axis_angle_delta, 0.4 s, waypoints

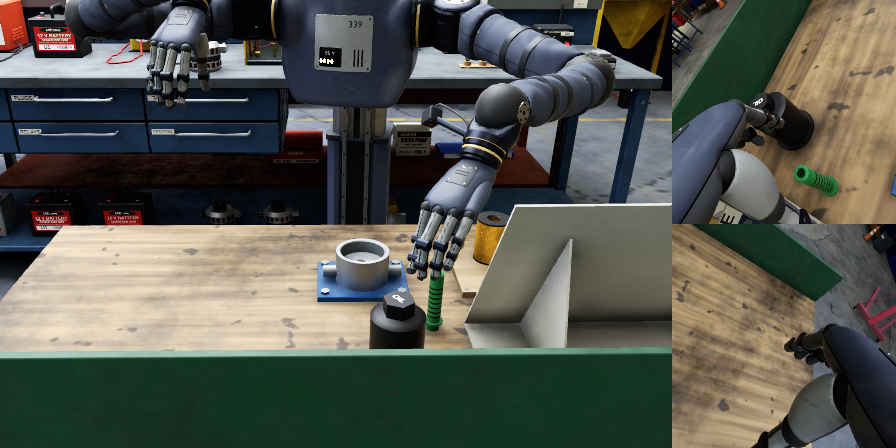R 472 -190 289, 0 0 -100, 100 0 0, 96, tips 15 -12 123, 21 106 124, 4 106 125, -13 107 122, -28 104 102. L 654 247 126, 6 -3 -100, -88 46 -6, 96, tips 15 12 123, 22 -105 124, 4 -106 125, -12 -99 123, -28 -98 105. Camera 1455 265 551, -88 -18 -43, -21 98 1

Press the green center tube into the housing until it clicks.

right position: 0.0 0.0 0.0
left position: 0.0 0.0 -1.7; gripper: 7.3; thumb: 0.0 -1.7 0.1; index: 0.0 1.4 0.1; middle: 0.0 1.4 0.0; ring: 0.0 0.6 -0.1; little: 0.1 1.1 0.4
